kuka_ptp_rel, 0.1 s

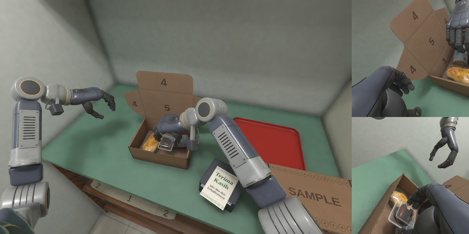R joints -10 61 -43 57 72 -71 -55, 513 190 922, 9 20 -97, -14 97 19, 47, tips 15 14 125, 21 77 126, 4 77 126, -13 70 121, -27 72 109. L joints 67 54 -30 83 71 -91 -40, 506 438 1000, 22 -11 -97, -86 44 -25, 36, tips 15 -21 124, 21 -72 126, 4 -72 126, -13 -73 121, -27 -75 109. Torso joints 546. Base. Camera 180 -17 1411, 65 31 -69, 38 -92 -6

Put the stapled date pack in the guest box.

R: PTP_REL {A1 -0.04, A2 -1.38, A3 -0.11, A4 -0.30, A5 -0.34, A6 1.02, A7 -1.09}
R: GRIP(32.6)
L: PTP_REL {A1 0.02, A2 0.00, A3 0.01, A4 -0.06, A5 0.02, A6 0.00, A7 -0.06}
L: GRIP(36.2)
